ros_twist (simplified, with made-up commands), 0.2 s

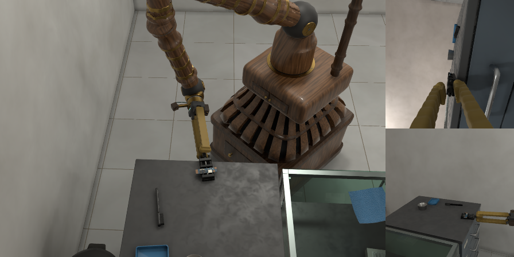R 668 129 15, 57 82 0, 20 -14 -97, 18. Camera 1306 829 1281, -41 -49 -77, -75 67 -2

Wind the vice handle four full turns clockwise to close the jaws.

twist: {linear: {x: 0.000, y: 0.000, z: 0.000}, angular: {x: 0.02, y: 0.02, z: 0.00}}
gripper: {position: 0.009}
